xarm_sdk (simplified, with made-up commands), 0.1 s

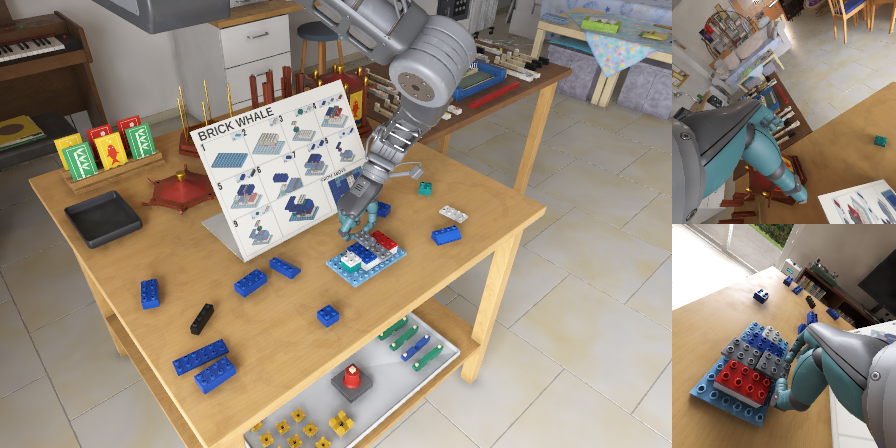R 218 -319 32, -2 -3 -100, -100 0 2, 16, tips 17 25 107, 17 67 108, 7 45 65, -10 42 58. L 457 -50 379, 0 0 -100, -100 0 0, 96, tips 15 12 123, 21 -106 124, 4 -106 125, -13 -107 122. Base. Camera -376 -932 747, 51 59 -62, 76 -65 0
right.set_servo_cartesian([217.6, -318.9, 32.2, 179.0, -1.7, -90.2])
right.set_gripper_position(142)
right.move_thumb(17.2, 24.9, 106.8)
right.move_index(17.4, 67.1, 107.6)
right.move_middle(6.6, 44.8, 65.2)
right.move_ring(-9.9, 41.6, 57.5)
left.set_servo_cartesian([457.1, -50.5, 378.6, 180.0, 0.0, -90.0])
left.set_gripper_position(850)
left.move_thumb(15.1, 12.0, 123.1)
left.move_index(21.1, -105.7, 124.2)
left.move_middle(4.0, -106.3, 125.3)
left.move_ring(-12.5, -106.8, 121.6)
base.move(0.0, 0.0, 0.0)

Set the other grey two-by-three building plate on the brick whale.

right.set_servo_cartesian([218.6, -319.1, 30.8, 179.0, -1.7, -90.2])
right.set_gripper_position(9)
right.move_thumb(17.5, 26.9, 105.2)
right.move_index(18.2, 62.2, 105.7)
right.move_middle(6.6, 44.8, 65.1)
right.move_ring(-9.9, 41.7, 57.4)
left.set_servo_cartesian([457.2, -50.7, 378.6, 180.0, 0.0, -90.0])
base.move(-0.1, 0.0, 0.0)
